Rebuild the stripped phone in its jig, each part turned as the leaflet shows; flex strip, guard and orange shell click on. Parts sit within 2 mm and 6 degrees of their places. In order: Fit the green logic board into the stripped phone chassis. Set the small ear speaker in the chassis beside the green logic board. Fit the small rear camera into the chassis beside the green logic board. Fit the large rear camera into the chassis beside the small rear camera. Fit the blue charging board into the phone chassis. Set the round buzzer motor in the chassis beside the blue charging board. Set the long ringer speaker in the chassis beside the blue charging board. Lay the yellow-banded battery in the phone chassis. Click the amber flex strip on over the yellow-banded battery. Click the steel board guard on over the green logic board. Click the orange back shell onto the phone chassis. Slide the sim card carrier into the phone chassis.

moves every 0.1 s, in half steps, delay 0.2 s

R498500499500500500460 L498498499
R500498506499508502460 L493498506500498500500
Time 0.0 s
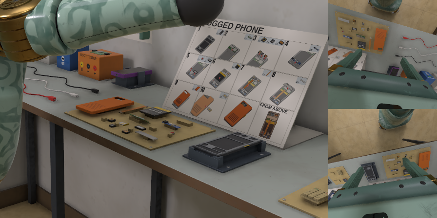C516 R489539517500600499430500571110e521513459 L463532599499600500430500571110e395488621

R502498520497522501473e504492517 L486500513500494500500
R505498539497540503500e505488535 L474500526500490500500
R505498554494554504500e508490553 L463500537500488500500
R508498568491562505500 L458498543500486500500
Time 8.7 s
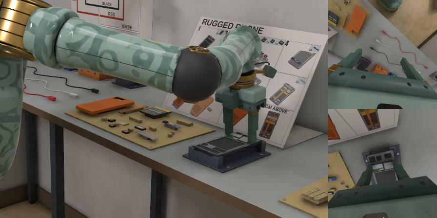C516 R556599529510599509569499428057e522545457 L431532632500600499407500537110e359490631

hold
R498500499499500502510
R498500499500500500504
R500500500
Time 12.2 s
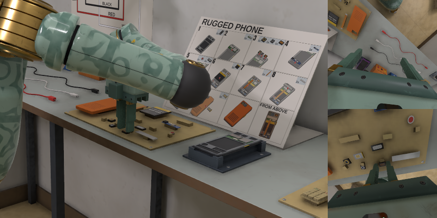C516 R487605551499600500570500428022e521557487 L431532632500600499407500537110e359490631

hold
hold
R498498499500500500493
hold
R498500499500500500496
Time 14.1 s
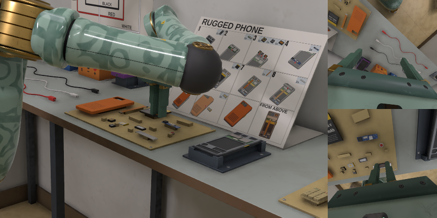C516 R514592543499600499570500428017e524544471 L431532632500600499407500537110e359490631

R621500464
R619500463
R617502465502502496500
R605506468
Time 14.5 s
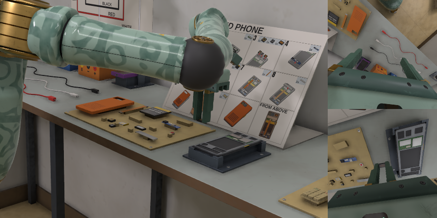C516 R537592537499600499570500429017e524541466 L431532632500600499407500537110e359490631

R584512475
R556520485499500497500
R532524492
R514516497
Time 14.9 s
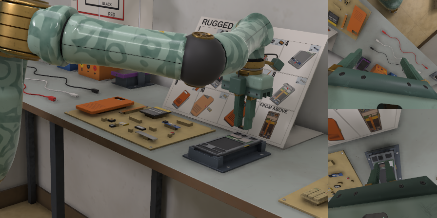C516 R560594529499600500569500428017e524540467 L431532632500600499407500537110e359490631

hold
hold
hold
R498504499
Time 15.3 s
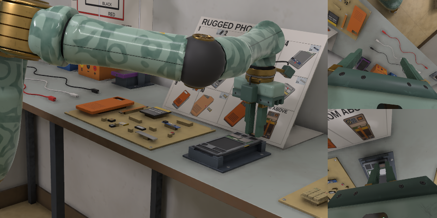C516 R563597529500600499569500428017e524541468 L431532632500600499407500537110e359490631

R498508499
R498510499
R500510500
hold
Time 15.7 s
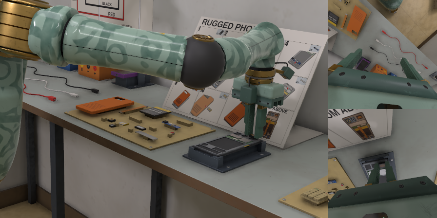C516 R563598529500600499569500428017e524542468 L431532632500600499407500537110e359490631

hold
hold
R498500499500500500510
R498500499500500500504
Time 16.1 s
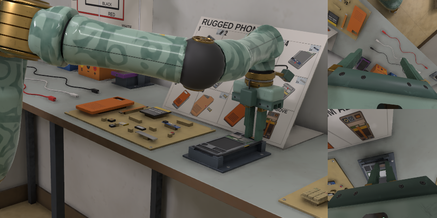C516 R563599529500600499569500428017e524542468 L431532632500600499407500537110e359490631

hold
hold
hold
hold
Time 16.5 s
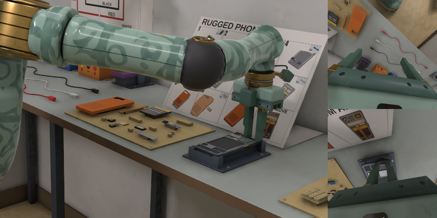C516 R563599529500600499569500428021e524542468 L431532632500600499407500537110e359490631

R498490499
R496482500
R480474507
R459472515500502500500
R431478525500504500500
R407488535500506500496
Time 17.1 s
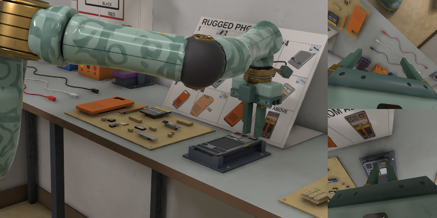C516 R560596530500600499569500428021e524540467 L431532632500600499407500537110e359490631

R392494539
R384498543499504502500
R384500544499506502500
R384500544499506502500
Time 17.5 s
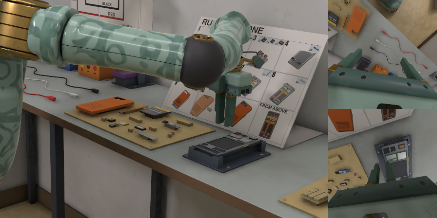C516 R540593537501600500567499426017e524542467 L431532632500600499407500537110e359490631

R382500544499506502500
R382500544
R384498544501504503500
R384500544501506503500e490530576
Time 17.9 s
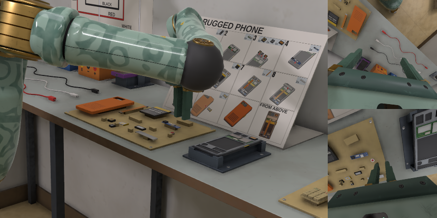C516 R515593547501600499563499423017e524545477 L431532632499600499407500537110e359490631

R384502544499506502500
R387508542499506502500
R405520536500504500500e482514573
R427532528500504500500e481516555
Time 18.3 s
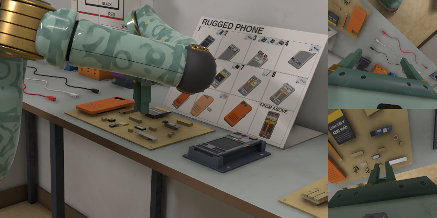C516 R491593556500600500560500420017e521550495 L431532632500600499407500537110e359490631

R456536516e488514530
R478534506501504503500e494510510
R493520501e500504500
R498508499
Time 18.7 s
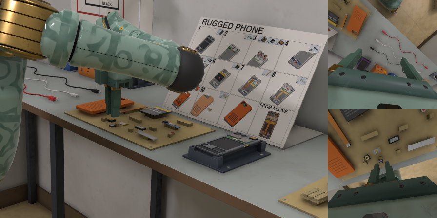C516 R477600561500600499558499418017e518553503 L431532632500600499407500537110e359490631

R501500498
hold
R500500500
R500508500500502500500
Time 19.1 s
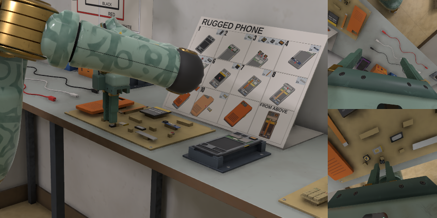C516 R477602561500600500557500418017e519553502 L431532632500600499407500537110e359490631

R501516498500504500500
R501516498
R500510500
hold
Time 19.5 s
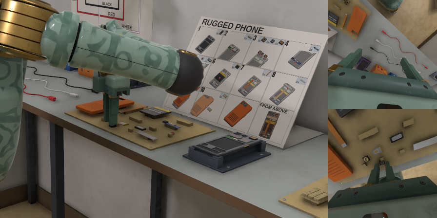C516 R477604561499600500556500417017e518555502 L431532632500600499407500537110e359490631

hold
hold
R500502500
hold
hold
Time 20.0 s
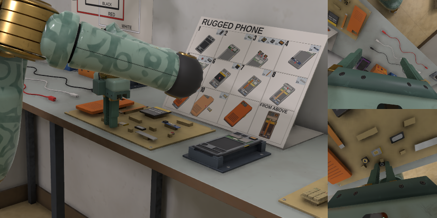C516 R477605561499600500556500417017e518555502 L431532632500600499407500537110e359490631

hold
R499500497501502498493
hold
hold
R500500500500500500497
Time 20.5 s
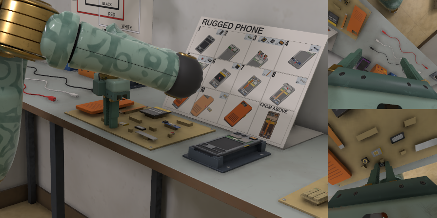C516 R477605561500600500555500416013e518555502 L431532632500600499407500537110e359490631

hold
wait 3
R500488500
R501476498
R509458495500510500500
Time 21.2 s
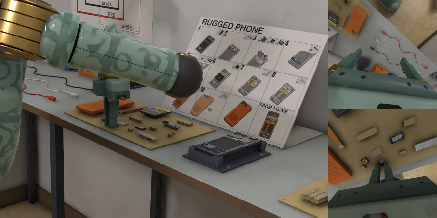C516 R477605561500600500555500416012e518555502 L431532632500600499407500537110e359490631

R524444490497522501500
R556446480497538501500
R591458469497548501500
R612478460497552503500
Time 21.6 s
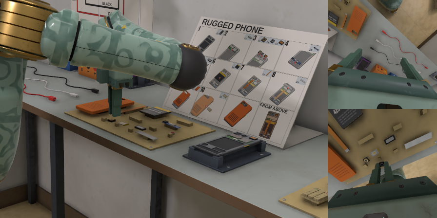C516 R483595559500600499541499409012e521549498 L430532632500600499407500537110e359490631

R622492458497552501500
R626498458497552501500
R627498456498552499500
R627500456496554498500
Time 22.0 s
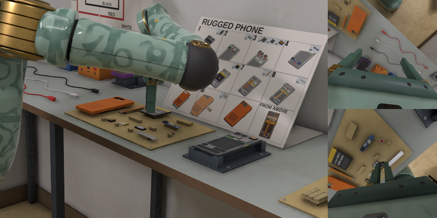C516 R509592551497600497503497400012e524546482 L431532632500600499407500537110e359490631

R627500456496554500500
R627500456496552500500
R625502455496552498500
R610506461497552497500
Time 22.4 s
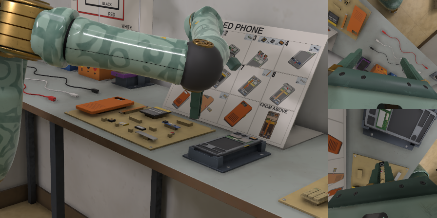C516 R537592541495600495464494407012e525543473 L431532632500600499407500537110e359490631

R589512468495552496500
R561520480494542498500
R533524488496530498500
R513518495
